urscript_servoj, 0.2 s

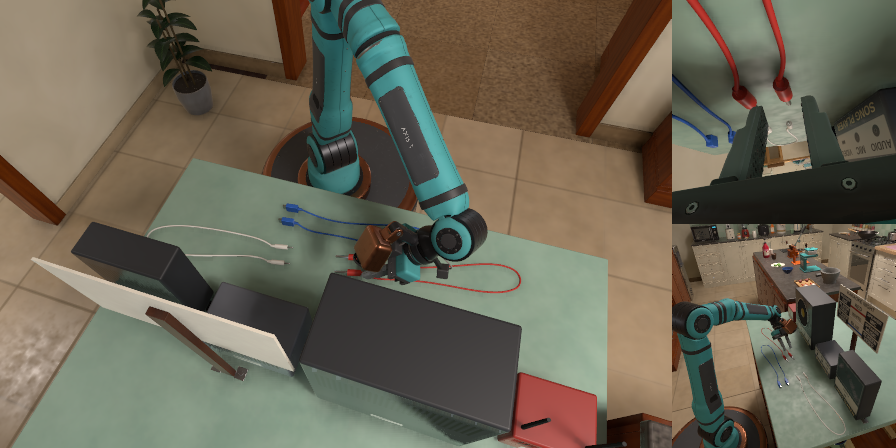R joints -44 3 116 -38 88 131, 522 250 44, 17 -69 -70, 97 24 0, 29. Camera 903 339 881, -47 -20 -86, -31 95 -4
servoj([-0.7626, 0.0597, 2.0187, -0.6691, 1.5339, 2.2818])
rq_move(188)

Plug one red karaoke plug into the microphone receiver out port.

servoj([-0.7443, 0.0580, 2.0425, -0.6762, 1.5097, 2.2856])
